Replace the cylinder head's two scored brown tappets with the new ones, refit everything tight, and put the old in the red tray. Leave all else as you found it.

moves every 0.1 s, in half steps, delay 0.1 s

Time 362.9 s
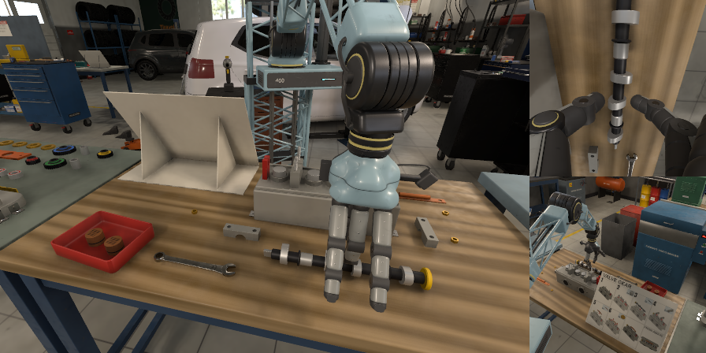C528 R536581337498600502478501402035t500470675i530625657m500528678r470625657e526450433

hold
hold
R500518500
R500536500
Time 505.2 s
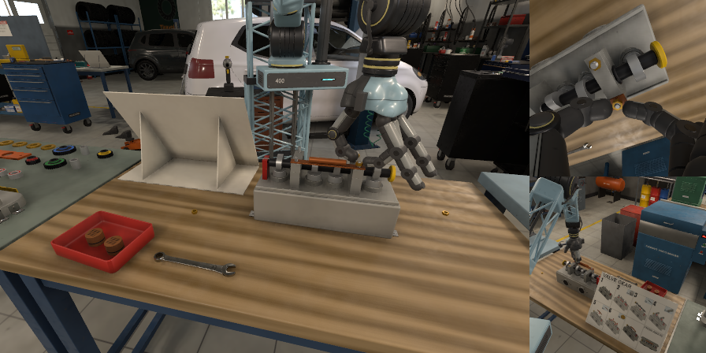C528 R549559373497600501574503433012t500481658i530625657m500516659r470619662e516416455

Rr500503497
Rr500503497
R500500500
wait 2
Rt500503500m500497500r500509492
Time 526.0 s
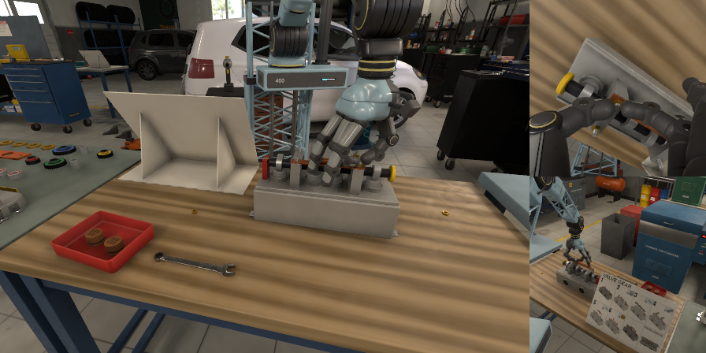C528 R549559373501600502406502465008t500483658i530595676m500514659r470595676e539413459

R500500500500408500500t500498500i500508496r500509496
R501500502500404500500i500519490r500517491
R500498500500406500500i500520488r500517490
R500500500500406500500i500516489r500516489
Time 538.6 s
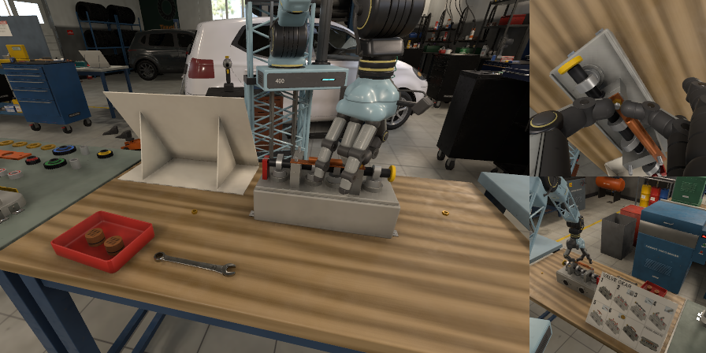C528 R549559373501600502425503434007t500484659i530595676m500514661r470596676e534413458

Rt500508496m500488494
Rt500499500m500499500r500501500
Rm500501500
R501502502t500499500
R501488502t500499500m500502500
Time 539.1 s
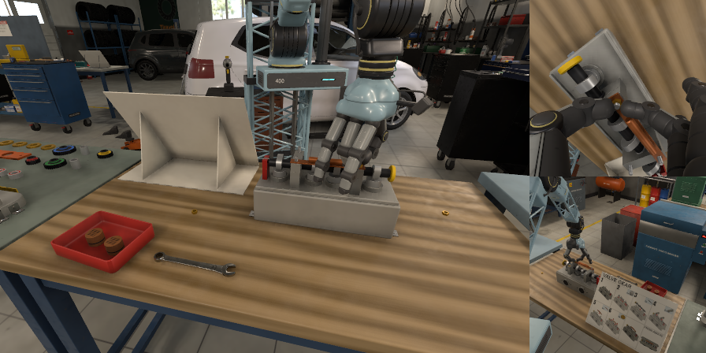C528 R549559373501600502424503435007t500483659i530595676m500514661r470596676e534414458

R501472502t500498500
R504466502500496500500t500495500i500507497m500505500r500506496
R511472501500492500500i500517491r500514492
R524484500500486500500t500497499i500517490r500520487
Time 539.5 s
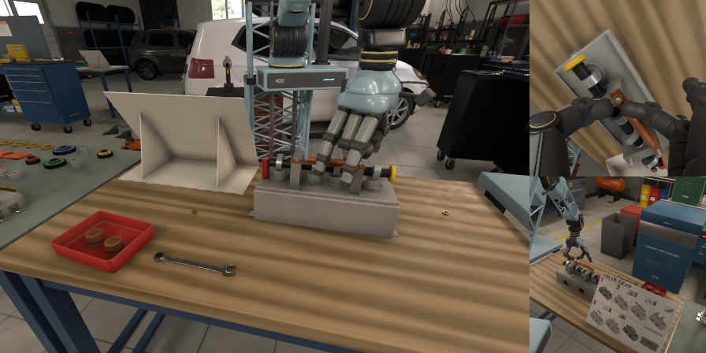C528 R550555373501600502425502434012t500481659i530596676m500516661r470597676e534411460

R538492504500478500500i500515490r500518488
R555502508500468500500i500512491m500500499r500514490
R569512510500460500500i500511491r500509493
R591524514500448500500
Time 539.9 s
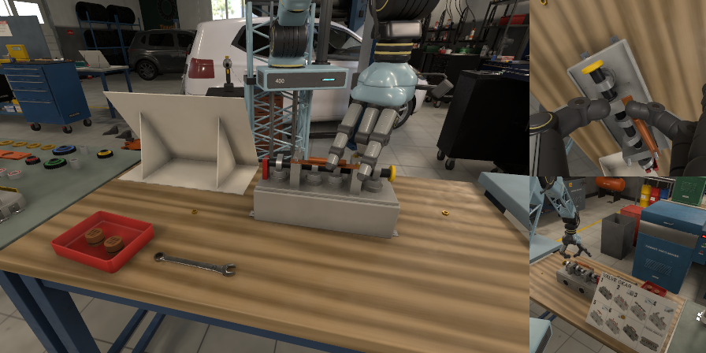C528 R557553374501600502436502423018t500479658i530617664m500520660r470619661e536411461

R609530517500438500500i500505496r500502498
R613532519500434500500
R605530515500438500500r500501499
R590530513500446500500
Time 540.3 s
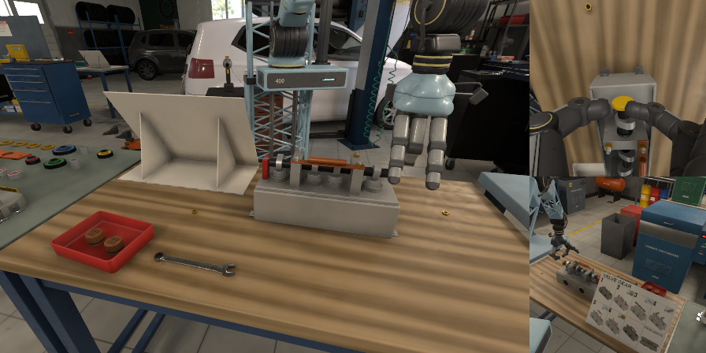C528 R575558377500600503466503406017t500479658i530624657m500519660r470624658e543415458

R581528512499454498500
R572528510499460498500
R566528509499464498500
R557532509500466500500e521528482
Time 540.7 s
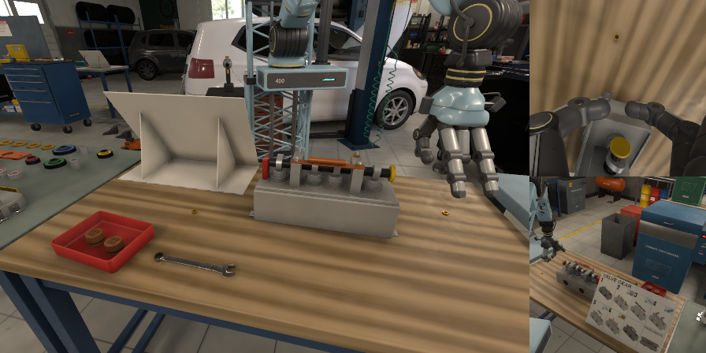C528 R595565380499600503507503400017t500479658i530625657m500519660r470624657e550421454

R553532507500470500500e518528482
R546534508500474500500e518528484
R542536506499476498500
R535538504499480498500
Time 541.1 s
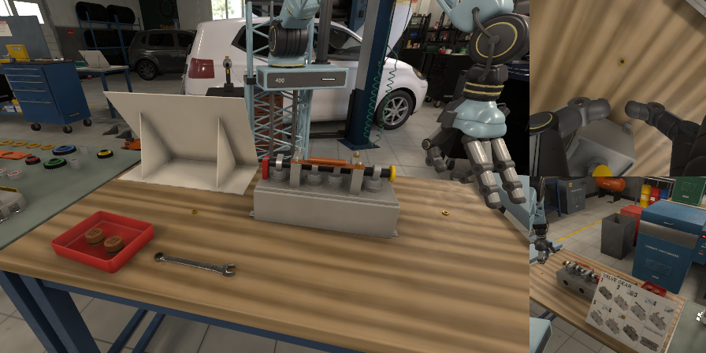C528 R606571381498600503529503404017t500479658i530625657m500519660r470624657e554427451

R530538504499484498500
R522540505500486500500
R518540503498488501500
R513540502
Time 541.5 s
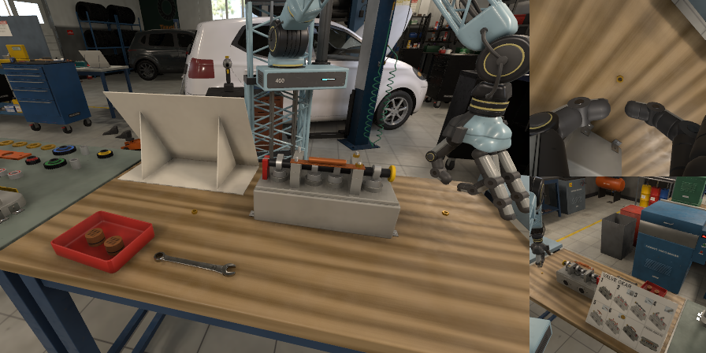C528 R612579382498600502541503409017t500479658i530625657m500519660r470624657e558433448

R507536502499498498500
R501522502
hold
R500500500
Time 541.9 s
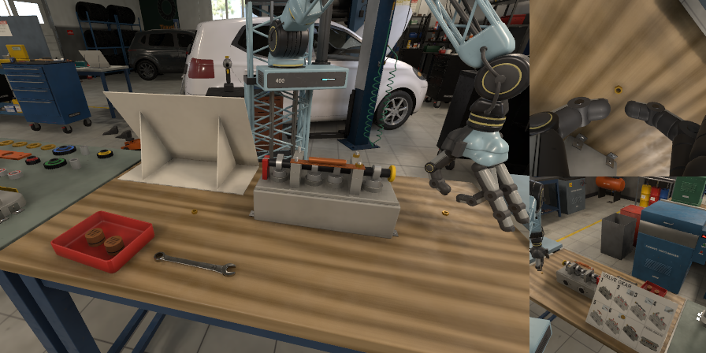C528 R614587382498600502544503410017t500479658i530625657m500519660r470624657e560438446

hold
R499502498
R499514498
R500530500
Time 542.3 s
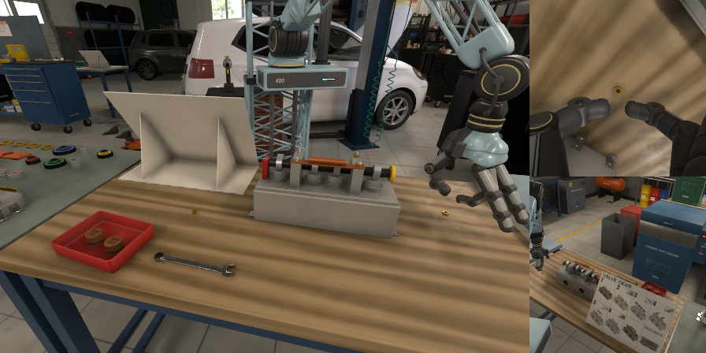C528 R614587382498600502544502410017t500479658i530625657m500519660r470624657e560438446

R500544500
R500544500500502500500
R500534500
R500522500
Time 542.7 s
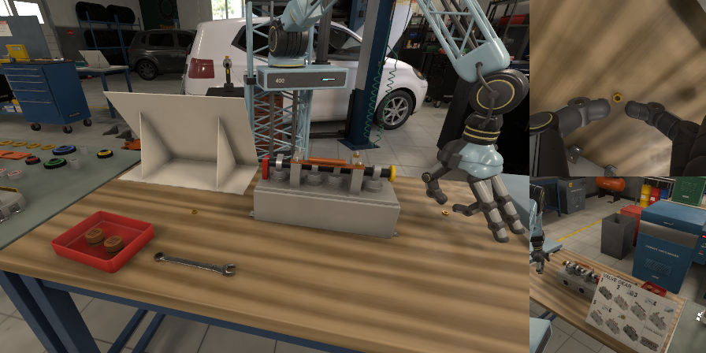C528 R614594382498600502544503410017t500479658i530625657m500519660r470624657e562443443

R500514500
R500512500
hold
hold
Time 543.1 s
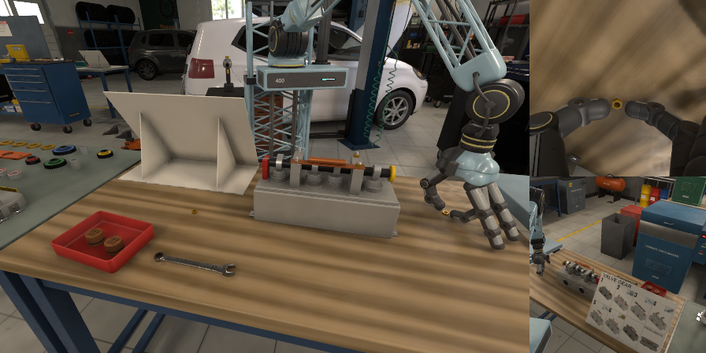C528 R614598382498600502543503410017t500479658i530625657m500519660r470624657e563445442

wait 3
Rt500503500m500497500
Rt500505500m500495500
R500500500
Rt500504500m500495500
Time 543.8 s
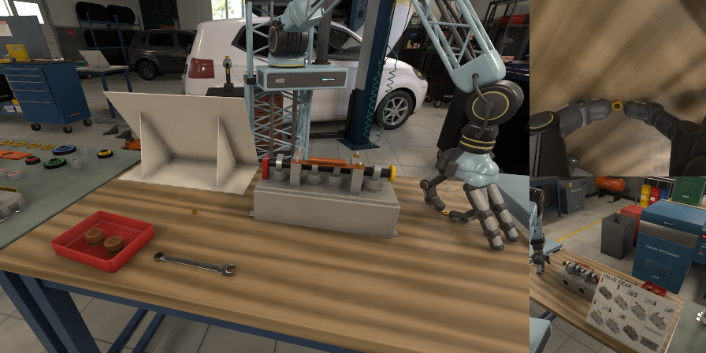C528 R614598382498600502543503410015t500480658i530625657m500518660r470624657e563446442

Rt500503500m500495500
Rt500499500m500500501
Rt500501498i500498501m500496497r500498502
Ri500497503r500495504
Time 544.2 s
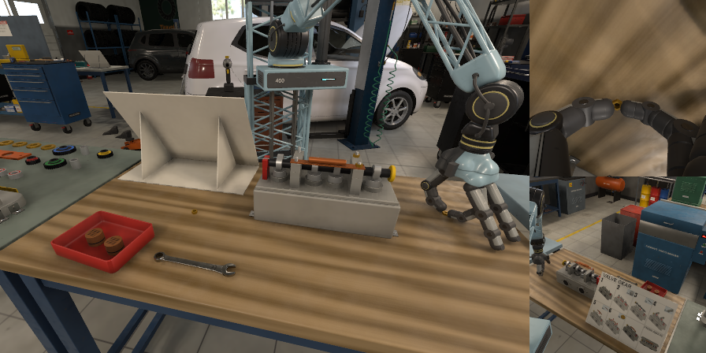C528 R614598382498600502543502410007t500483658i530625657m500514660r470624657e563446442

R500498500t500503499i500496503m500495498
R500492500i500495504r500496503
R500482500r500496503
R500472500t500504498i500495504m500495497r500496504
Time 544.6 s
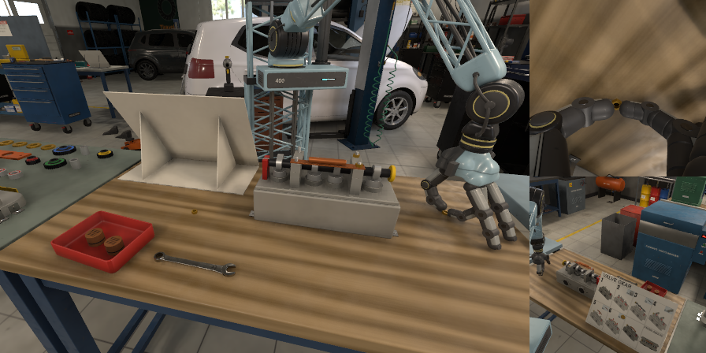C528 R614598382498600502543503410006t500483658i530619661m500512660r470619661e563445443

R500468500t500505498i500495504m500494497r500495504
R498472501
R498480501t500506497i500496502m500492496r500500499
hold
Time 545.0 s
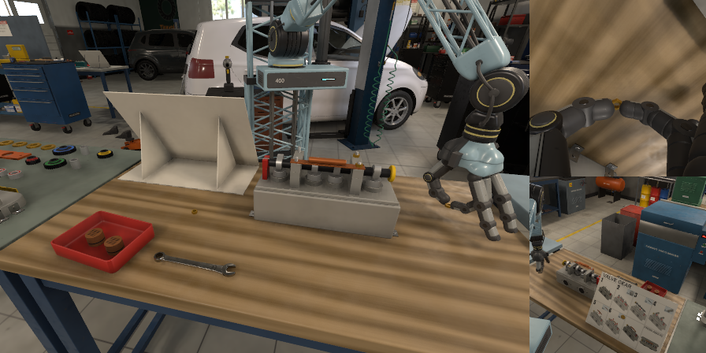C528 R614592382498600502543502410006t500484658i530614665m500512660r470610669e562441444

Rt500507496i500497502m500490495r500506495
hold
Rt500508496i500497502m500488494r500505497
R500490500
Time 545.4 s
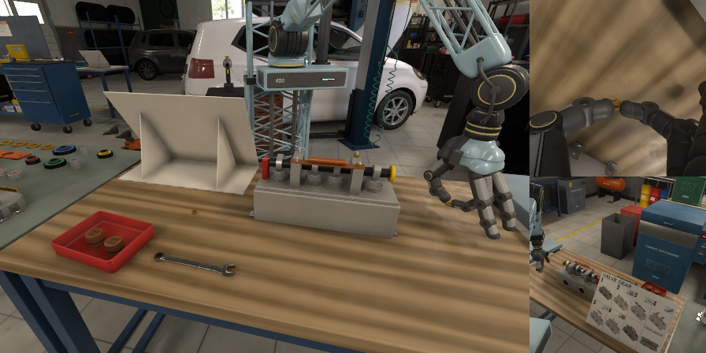C528 R614591382498600502543503410005t500484658i530611668m500512660r470611668e562441445

R500472500t500509495i500497502m500487493r500503498
R500452500i500497502m500486492r500499501
R498438501t500510494i500497502m500485491r500497502
R494438500t500511494i500497502m500484491r500498501e480464517
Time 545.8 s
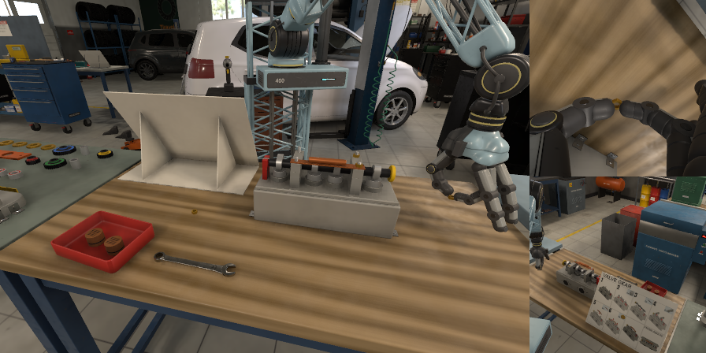C528 R614584382498600502543502410005t500484658i530607670m500512660r470614666e561437446

R492446499t500511493i500497502e480468514
R484454500i500497502m500483490r500497502e481472511
R480458501500498500500t500512492i500497502m500482489r500494504e479472513
R473462499
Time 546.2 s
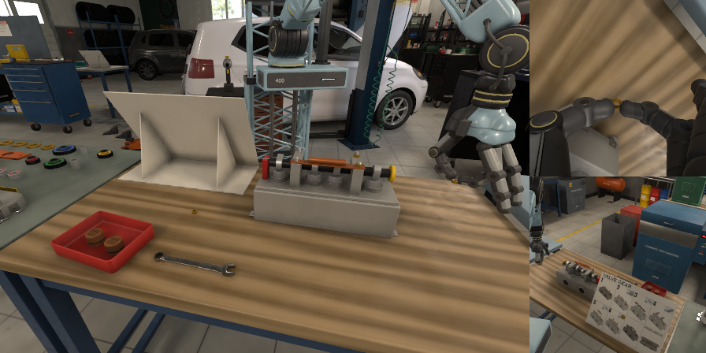C528 R612575382498600502543502410005t500484659i530604672m500512660r470612667e557430449

R465464499t500513492i500497501m500481488r500495503
R459464498501498502500
R453466501t500514491i500497501m500479487r500496502
R446470499i500497502r500496502
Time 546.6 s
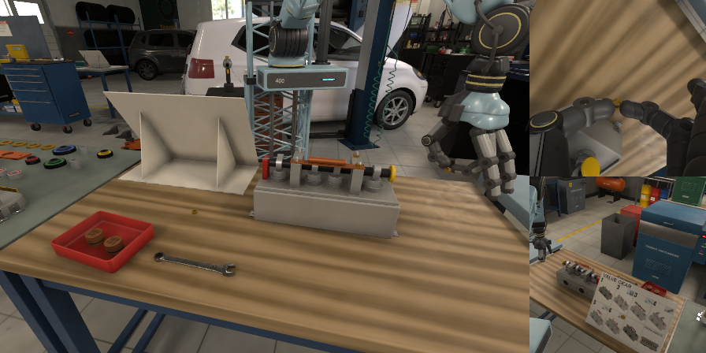C528 R605566382498600501545502411005t500484659i530600674m500512660r470605672e552424452

R441472498500498500500i500496502m500478486r500496502
R433472499r500495502
R428474499500496500500
R419476498i500498501r500495502
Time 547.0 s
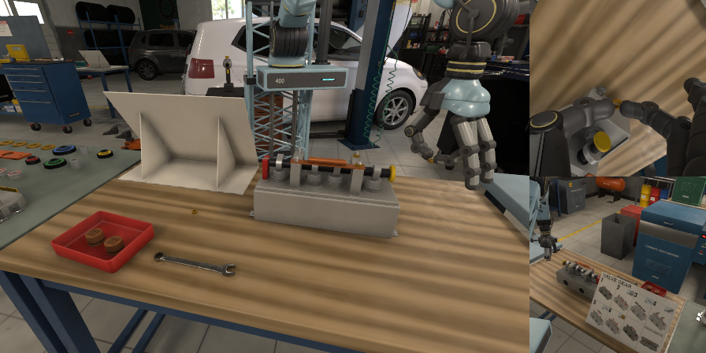C528 R592560382498600501546502411005t500484659i530596676m500512660r470599674e544418455

R414478498501496502500
R409480499
R404482498500496500500
R395484498500496500500e436478515
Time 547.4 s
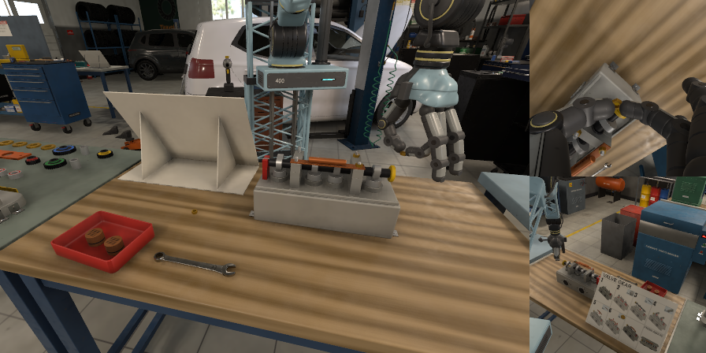C528 R574556382498600501548502412005t500484659i530595676m500512660r470596676e534413458

R387482497500496500500e432480516
R381482497501496502500e433482518
R380482498501496502500
R380484498501496502500
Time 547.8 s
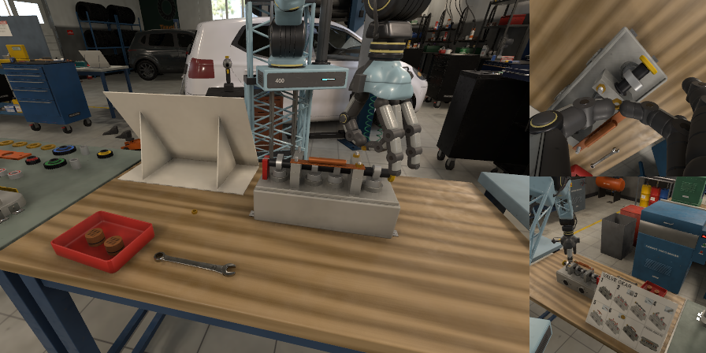C528 R551552381498600501551502414005t500484659i530594676m500512660r470596676e521408462

R380484498500496500500
R390486497500496500500
R405490500501496502500
R425498499
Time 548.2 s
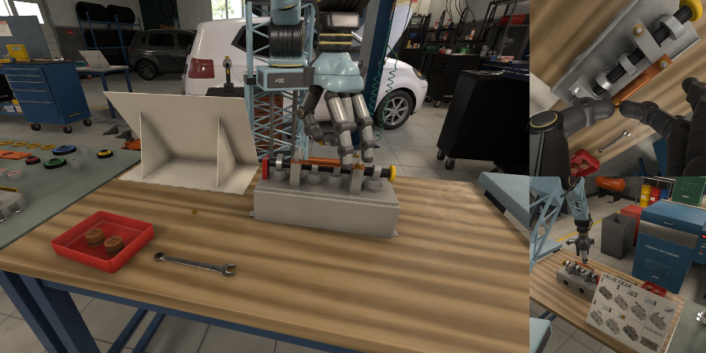C528 R528549381498600501554502416005t500484659i530594676m500512660r470596676e509406466

R445506497501498502500
R462514498500498500500
R477520501
R490518501
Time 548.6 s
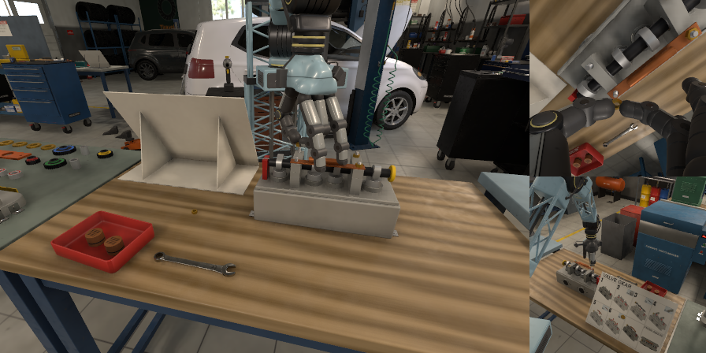C528 R517551380498600502555503416005t500484659i530594676m500512660r470596676e503406467

R497508500498500501500
hold
hold
hold
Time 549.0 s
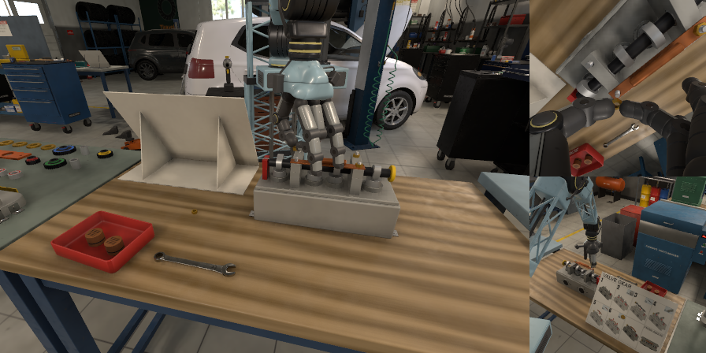C528 R516553380497600501555502417005t500484659i530594676m500512660r470596676e502407466

hold
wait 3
R503506500
R503512500502500499500
R503518500
